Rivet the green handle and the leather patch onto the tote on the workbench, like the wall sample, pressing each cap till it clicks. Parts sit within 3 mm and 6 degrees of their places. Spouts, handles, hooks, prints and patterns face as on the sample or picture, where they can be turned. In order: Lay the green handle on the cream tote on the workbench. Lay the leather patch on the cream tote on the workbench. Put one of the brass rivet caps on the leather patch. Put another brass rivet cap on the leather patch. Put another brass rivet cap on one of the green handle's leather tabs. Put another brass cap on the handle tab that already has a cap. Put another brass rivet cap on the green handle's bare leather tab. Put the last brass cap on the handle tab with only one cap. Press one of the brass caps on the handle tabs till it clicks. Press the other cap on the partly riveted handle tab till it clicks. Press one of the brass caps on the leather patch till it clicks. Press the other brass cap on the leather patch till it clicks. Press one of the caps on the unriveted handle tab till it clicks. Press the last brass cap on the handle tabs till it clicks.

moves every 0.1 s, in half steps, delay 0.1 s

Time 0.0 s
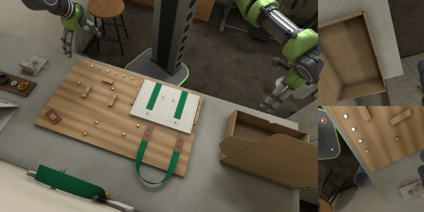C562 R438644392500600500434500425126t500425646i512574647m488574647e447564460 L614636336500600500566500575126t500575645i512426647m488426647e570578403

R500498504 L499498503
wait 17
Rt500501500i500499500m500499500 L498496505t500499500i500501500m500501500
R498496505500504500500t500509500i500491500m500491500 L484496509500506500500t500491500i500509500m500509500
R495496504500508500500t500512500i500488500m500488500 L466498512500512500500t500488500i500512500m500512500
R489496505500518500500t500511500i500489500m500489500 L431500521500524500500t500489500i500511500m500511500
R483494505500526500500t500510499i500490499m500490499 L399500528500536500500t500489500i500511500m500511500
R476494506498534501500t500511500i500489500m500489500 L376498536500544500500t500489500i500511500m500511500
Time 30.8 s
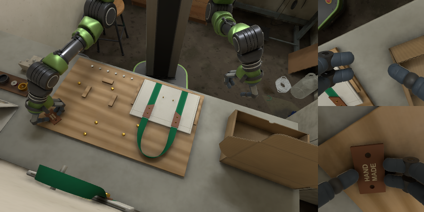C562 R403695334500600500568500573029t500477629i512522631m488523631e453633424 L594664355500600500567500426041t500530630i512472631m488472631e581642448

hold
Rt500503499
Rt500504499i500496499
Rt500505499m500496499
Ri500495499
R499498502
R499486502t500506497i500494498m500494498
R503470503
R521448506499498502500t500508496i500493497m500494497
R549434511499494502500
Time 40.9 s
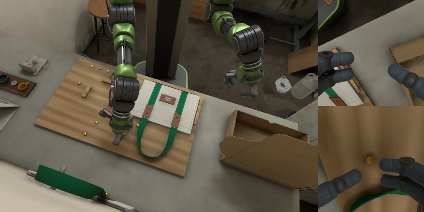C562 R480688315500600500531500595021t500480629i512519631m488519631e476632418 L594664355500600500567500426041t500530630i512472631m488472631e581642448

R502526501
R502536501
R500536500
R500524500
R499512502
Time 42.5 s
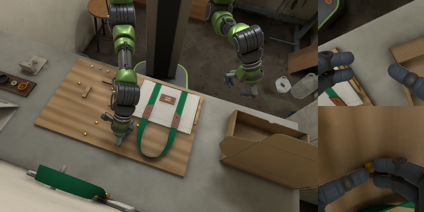C562 R481695315500600500531500595004t500489630i512511632m488509631e476632418 L594664355500600500567500426041t500530630i512472631m488472631e581642448

Rt500503498i500497498m500499499
R499500502t500506497i500495497m500499498
Rt500507496i500494497m500498498
hold
Rt500504498
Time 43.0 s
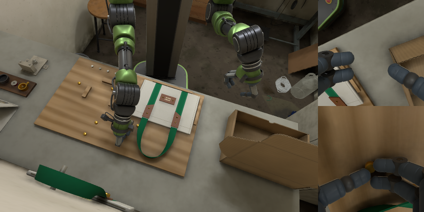C562 R481695315500600500531500595001t500491629i512512632m488505629e476632418 L594664355500600500567500426041t500530630i512472631m488472631e581642448

Ri500493496
hold
hold
R499486502
R501468504
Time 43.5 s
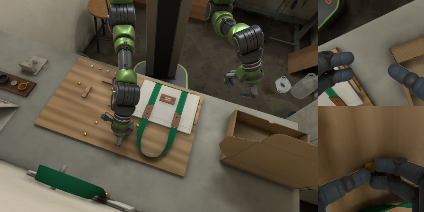C562 R481695315500600500531500595000t500491629i512511632m488505628e476632417 L594664355500600500567500426041t500530630i512472631m488472631e581642448

R512446516
R527434532
R551446555
R570468577
R581488590
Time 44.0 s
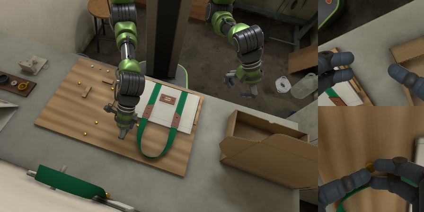C562 R486685321500600499531501595000t500491629i512512632m488505628e477634422 L594664355500600500567500426041t500530630i512472631m488472631e581642448

R586496596
R586500596
R588500596
R588502596
R586500596
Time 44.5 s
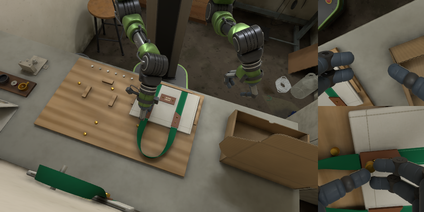C562 R504684340500600499531501595000t500491629i512512632m488505628e479639436 L594664355500600500567500426041t500530630i512472631m488472631e581642448

R583502593t500503499i500492495
R576502587
R560500568
R541500546
R524500527
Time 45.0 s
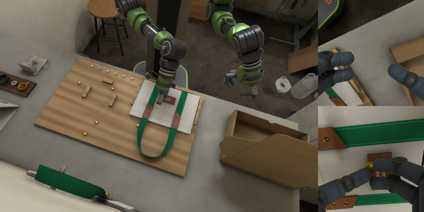C562 R520685358500600499531501595000t500491629i512511631m488505628e479641446 L594664355500600500567500426041t500530630i512472631m488472631e581642448

hold
hold
hold
hold
R496506501502500499500
R496514499503500497500
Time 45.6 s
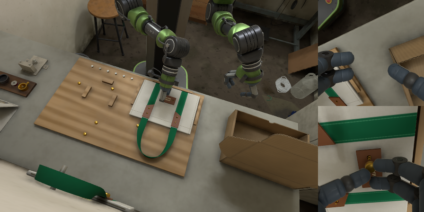C562 R522685360500600500531500595000t500491629i512511631m488505628e479641447 L594664355500600500567500426041t500530630i512472631m488472631e581642448

R496520499503500497500
R498520501
R498518501
R499514502
R499510502
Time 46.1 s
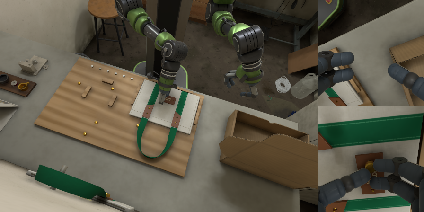C562 R522689360501600501531498595000t500491629i512511631m488505628e479641447 L594664355500600500567500426041t500530630i512472631m488472631e581642448

R499508502
hold
hold
hold
hold
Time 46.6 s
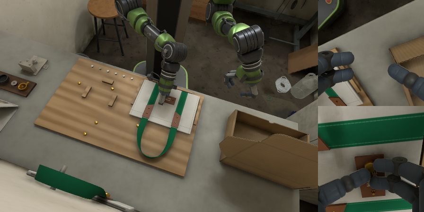C562 R522690360501600501531498595000t500490629i512511631m488505628e479641447 L594664355500600500567500426041t500530630i512472631m488472631e581642448

Rt500502499i500496497
Rt500500499i500499500
Rt500498500i500502500m500502500
Rt500497500i500503500m500503500
Rt500495500i500505500m500505500
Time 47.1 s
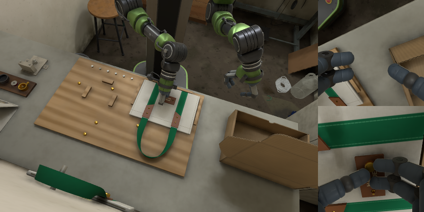C562 R522690360501600501531498595002t500490629i512512631m488505628e479641447 L594664355500600500567500426041t500530630i512472631m488472631e581642448

Rt500492500i500508500m500510501
Ri500505500m500510502
Rt500495501m500509502
Ri500501499
hold
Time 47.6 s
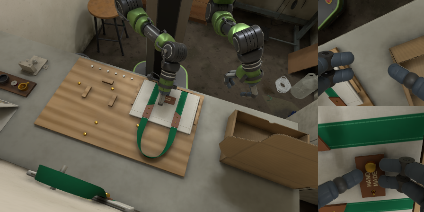C562 R522690360501600501531498595019t500481629i512519631m488517630e479641447 L594664355500600500567500426041t500530630i512472631m488472631e581642448

R499492502t500499500
R499478502
R480466505500506500500
R443464512500518500500
R406470518500530500500
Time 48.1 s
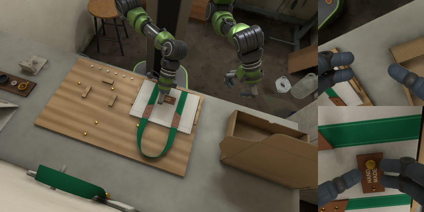C562 R521687360502600501533498594021t500480630i512519630m488518630e479641447 L594664355500600500567500426041t500530630i512472631m488472631e581642448

R377482525499540502500
R362492527499546502500
R358498528499548502500
R356500527499550502500
R356500527499550502500
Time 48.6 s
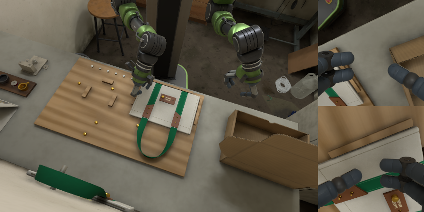C562 R494684364502600501559499580021t500480630i512519630m488518630e472642456 L594664355500600500567500426041t500530630i512472631m488472631e581642448

R358502526499548504500
R362506527501546504500
R384514523501540504500
R419522515499528502500
R456524509499516502500
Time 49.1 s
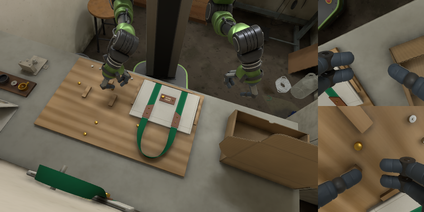C562 R466685369501600500582499557021t500480630i512519630m488518630e470642464 L594664355500600500567500426041t500530630i512472631m488472631e581642448

hold
hold
R498502501
R499500502
hold
R499500502
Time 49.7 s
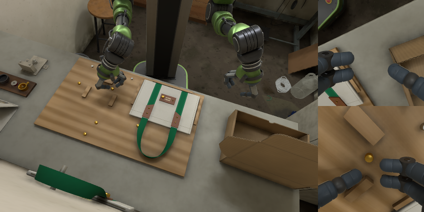C562 R463688370500600500585500553021t500480630i512519630m488518630e470642465 L594664355500600500567500426041t500530630i512472631m488472631e581642448

R498512501
R496526501
R496536501
R498536501
R498526501
hold
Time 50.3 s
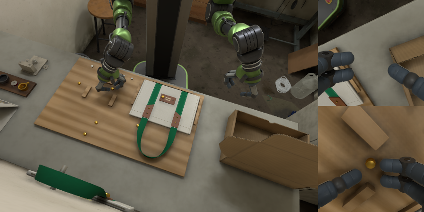C562 R462693370500600500585500553021t500480630i512519630m488518630e470642465 L594664355500600500567500426041t500530630i512472631m488472631e581642448

hold
hold
hold
R502498501
hold
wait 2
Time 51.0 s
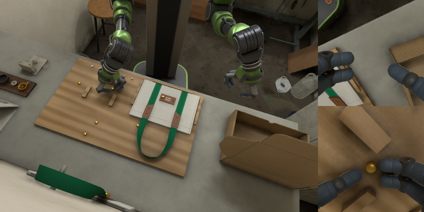C562 R462695370500600500585500553021t500480630i512519630m488518630e470642465 L594664355500600500567500426041t500530630i512472631m488472631e581642448

Rt500504500i500496500m500496500
Rt500505500i500495500m500495500
Rt500505500
Rt500505500i500495500m500495500
Rt500505500i500495500m500495500
Rt500505500i500495500m500495500
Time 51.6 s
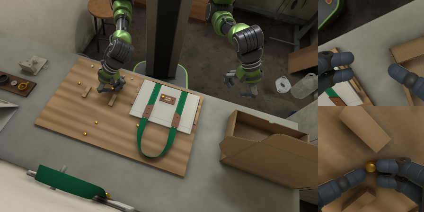C562 R462695370500600500585500553011t500485630i512514630m488513630e470642465 L594664355500600500567500426041t500530630i512472631m488472631e581642448

Rt500505500i500495500m500495500
Rt500501500i500501500m500495500
Rt500499500i500500499m500495500
Rt500502498i500498498m500500499
Rt500505497i500496498m500500498
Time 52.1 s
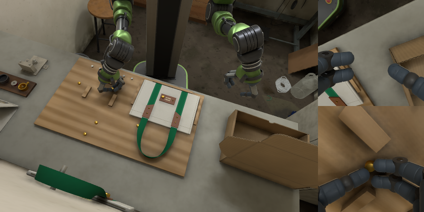C562 R462695370500600500585500553003t500489630i512512631m488506631e470642465 L594664355500600500567500426041t500530630i512472631m488472631e581642448

Rt500507496i500494498m500499498
Rt500505498
hold
R501500502
Ri500494497
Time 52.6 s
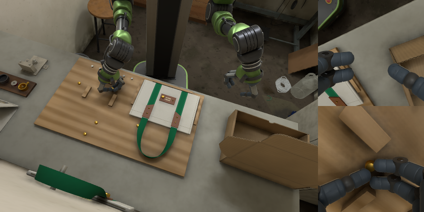C562 R462695370500600500585500553000t500491629i512512631m488505629e470642465 L594664355500600500567500426041t500530630i512472631m488472631e581642448

hold
hold
R499486502
R504470501
R517448498
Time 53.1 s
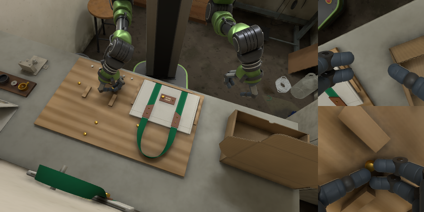C562 R462695370500600500585500553000t500491629i512512631m488505629e470642465 L594664355500600500567500426041t500530630i512472631m488472631e581642448

R539436494
R572448486
R601468480
R618486476
R625494476
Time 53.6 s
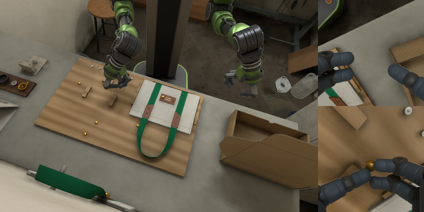C562 R472685368500600500585500553000t500491629i512512631m488505629e470642461 L594664355500600500567500426041t500530630i512472631m488472631e581642448

R625500476
R625500476
R627500476
R627500476
R625500476
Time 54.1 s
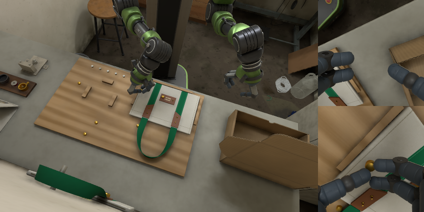C562 R499684362499600500585500553000t500491629i512512631m488505629e476641448 L594664355500600500567500426041t500530630i512472631m488472631e581642448

R625500476
R620500477
R612498478t500503498i500493496
R587498484
R561498489
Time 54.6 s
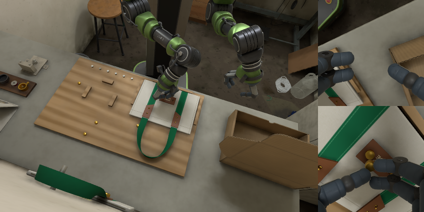C562 R525685357499600500585500553000t500491629i512512631m488505629e489637435 L594664355500600500567500426041t500530630i512472631m488472631e581642448

R532498496
hold
hold
hold
R500508500
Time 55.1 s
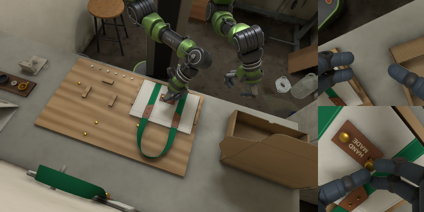C562 R533685355500600500585500553000t500491629i512511631m488505629e493635432 L594664355500600500567500426041t500530630i512472631m488472631e581642448

R501516498
R501520498
R498518499
R498516501
R498514501
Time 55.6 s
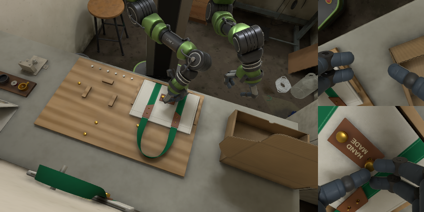C562 R533688355500600500585500553000t500491629i512511631m488505629e494635431 L594664355500600500567500426041t500530630i512472631m488472631e581642448

R499510502
R499508502
hold
hold
hold
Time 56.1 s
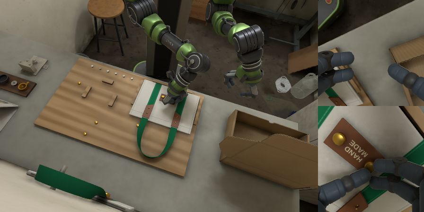C562 R533690355500600500585500553000t500491629i512511631m488505629e494635431 L594664355500600500567500426041t500530630i512472631m488472631e581642448

hold
Rt500502499i500496498
Rt500501500i500499500
Rt500498500i500502500m500502500
Rt500497500i500503500m500503500
Rt500495500i500505500m500505500
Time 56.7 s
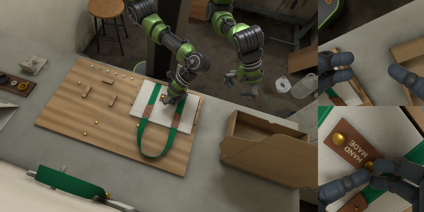C562 R533690355500600500585500553001t500490629i512512631m488505629e494635431 L594664355500600500567500426041t500530630i512472631m488472631e581642448

Rt500491500i500508500m500511501
Ri500505500m500511502
hold
hold
hold
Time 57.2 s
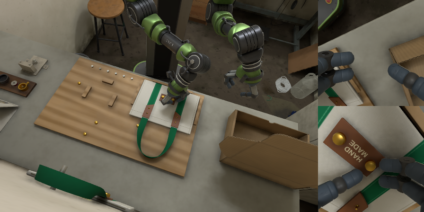C562 R533690355500600500585500553020t500481629i512519631m488517630e494635431 L594664355500600500567500426041t500530630i512472631m488472631e581642448

R498492501
R498478501m500501500
R480468497
R450464486500502500500
R416472475500504500500
R391484466500506500500
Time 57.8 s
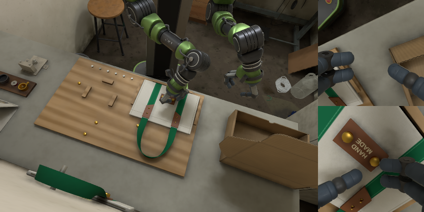C562 R530686354500600500585500553021t500481629i512519631m488518630e492635431 L594664355500600500567500426041t500530630i512472631m488472631e581642448

R378492461500508500500
R372496459500508500500
R370498459500508500500
R372500459499508502500
R372498459498508501500
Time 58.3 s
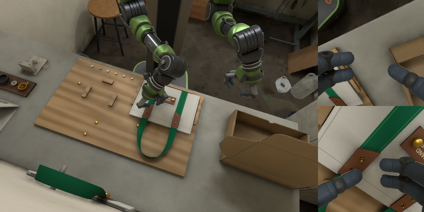C562 R506684346501600501588499548021t500481629i512519631m488519630e484637431 L594664355500600500567500426041t500530630i512472631m488472631e581642448

R372500459498508501500
R370498459498508501500
R370498459499508502500
R370498459499508502500
R372500459500506500500
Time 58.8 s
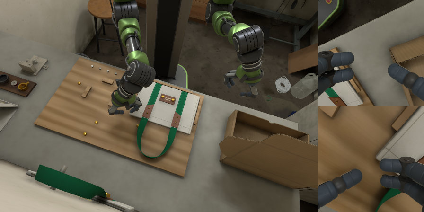C562 R479684336500600500590500543021t500481629i512519631m488519630e477637428 L594664355500600500567500426041t500530630i512472631m488472631e581642448

R376504462500506500500
R380506461498506501500
R399514469498506501500
R431520479
R463522490
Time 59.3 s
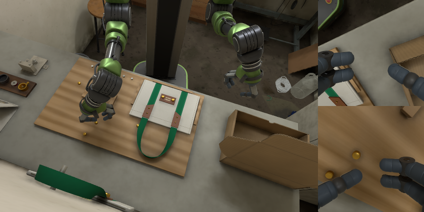C562 R453685328500600500592499539021t500481629i512519631m488519630e470634421 L594664355500600500567500426041t500530630i512472631m488472631e581642448

R485514496499502502500
hold
R499500502
hold
hold
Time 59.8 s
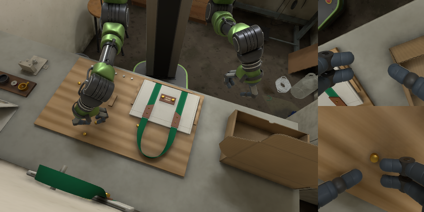C562 R448688326500600500593500537021t500481629i512519631m488519630e469633419 L594664355500600500567500426041t500530630i512472631m488472631e581642448

hold
hold
R501498502
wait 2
R505510503
R509524505
R509534505
R505536503
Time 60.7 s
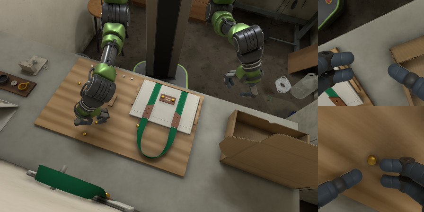C562 R449691327500600500593500537021t500481629i512519631m488519630e469633420 L594664355500600500567500426041t500530630i512472631m488472631e581642448

R501524502
hold
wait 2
Rt500504500i500495499m500496500
Rt500505500m500495500
Ri500495499
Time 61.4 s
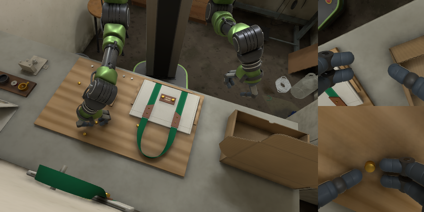C562 R450695327500600500593500537020t500481629i512518631m488518630e469633420 L594664355500600500567500426041t500530630i512472631m488472631e581642448

Rt500505500i500495500m500495500
Rt500505500i500495500m500495500
Rt500505500m500495500
Rt500505500i500495500m500495500
Rt500499500i500501500m500495500
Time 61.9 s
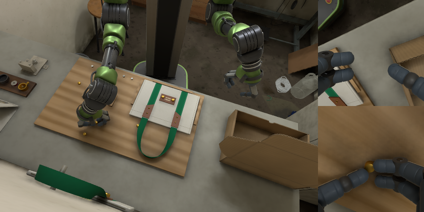C562 R450695327500600500593500537005t500489629i512511631m488511630e469633420 L594664355500600500567500426041t500530630i512472631m488472631e581642448

Rt500499500i500500499m500495500
Rt500502499i500498499m500500499
Rt500505498i500496499m500500499
Rt500505497i500496498
Rt500505498i500495498m500499499
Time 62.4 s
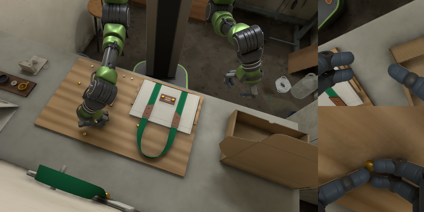C562 R450695327500600500593500537001t500490629i512511631m488506630e469633420 L594664355500600500567500426041t500530630i512472631m488472631e581642448

hold
Rt500503499i500496498m500500499
Rt500502499m500501500
Rm500501501
hold
